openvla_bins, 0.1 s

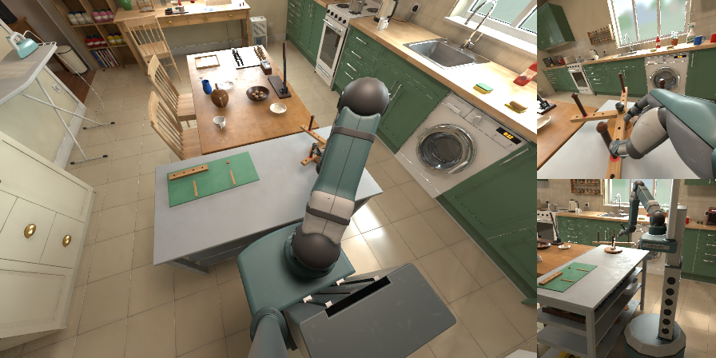R 267 -150 932, -32 -27 91, 92 -33 22, 27, tips 15 18 124, 15 76 126, 6 43 74. Base. Head -22 57. Camera 907, 0 -54 -84

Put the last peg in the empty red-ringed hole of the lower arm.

131 130 121 128 129 131 73 128 128 128 128 128 128 128 128 128 128 128 128 128 128
